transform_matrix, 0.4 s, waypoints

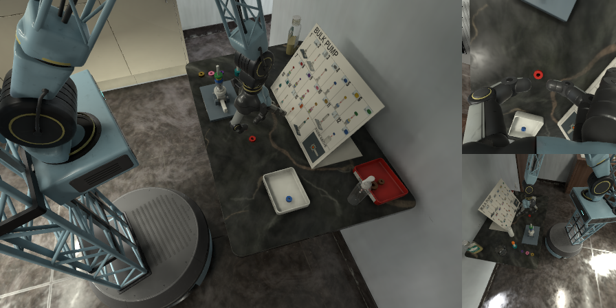R 564 -70 813, -1 0 -100, 100 3 -1, 26, tips 0 -26 158, 30 123 158, 0 23 160, -30 125 157. Camera 202 -561 1551, 27 48 -83, 84 -54 -4
matrix: -0.026 1.000 -0.010 0.564 1.000 0.026 0.005 -0.070 0.005 -0.009 -1.000 0.813; gripper: 0.026; thumb: 0.000 -0.026 0.158; index: 0.030 0.123 0.158; middle: 0.000 0.023 0.160; ring: -0.030 0.125 0.157

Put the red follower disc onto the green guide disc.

matrix: 0.021 1.000 -0.003 0.563 1.000 -0.021 -0.004 -0.085 -0.004 -0.003 -1.000 0.787; thumb: 0.000 -0.026 0.157; index: 0.030 0.126 0.156; middle: 0.000 0.024 0.160
